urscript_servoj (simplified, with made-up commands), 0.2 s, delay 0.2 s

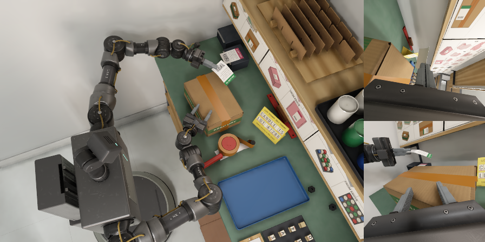R joints 78 -10 -109 90 17 -55 84, 537 276 146, 69 70 -17, 71 -70 0, 60. L joints 81 77 -92 89 -1 26 -11, 644 457 220, 76 -62 -18, 10 -16 98, 0. Torso joints 614. Base. Camera 295 -356 1535, 8 40 -91, 97 -25 -3
right: servoj([1.3662, -0.1692, -1.9066, 1.5654, 0.2935, -0.9533, 1.4640])
right: rq_move(115)
left: servoj([1.4102, 1.3435, -1.6103, 1.5572, -0.0246, 0.4554, -0.1851])
left: rq_move(254)
set_torso([0.614])
set_base([0.000, 0.000, 0.0000])

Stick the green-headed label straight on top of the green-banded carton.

right: servoj([1.3541, -0.1672, -1.8920, 1.5573, 0.2492, -0.9471, 1.4765])
left: servoj([1.4614, 1.2113, -1.6078, 1.4446, -0.1407, 0.7957, -0.2779])
left: rq_move(255)
set_base([0.000, 0.000, 0.0002])
